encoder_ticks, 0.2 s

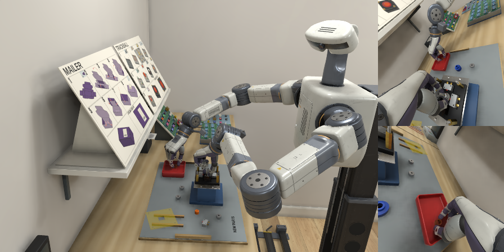R joints 71 45 -90 85 82 -39 -7, 620 -183 883, 0 0 -100, 70 71 0, 8, tips 16 31 124, 15 64 125, 6 44 66, -10 42 59, -22 41 53. L joints 67 37 -79 120 50 -66 38, 471 21 966, 0 0 -100, -71 70 0, 6, tips 16 -32 124, 16 -62 126, 7 -44 68, -10 -41 60, -22 -41 54. Torso joints 741. Base. Camera 471 1118 1579, 6 -93 -36, -100 -8 2
2859,2565,1028,3011,2984,1603,1966,8,16,31,124,15,64,125,6,44,66,-10,42,59,-22,41,53,2805,2470,1154,3410,2617,1292,2486,6,16,-32,124,16,-62,126,7,-44,68,-10,-41,60,-22,-41,54,741,0,0,2048

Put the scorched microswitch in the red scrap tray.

2868,2572,1032,3022,2984,1591,1972,11,16,28,124,15,66,125,6,44,68,-10,42,61,-22,40,55,2817,2470,1163,3416,2633,1280,2487,9,15,-29,124,16,-62,126,7,-44,68,-10,-41,60,-22,-41,55,741,0,0,2048
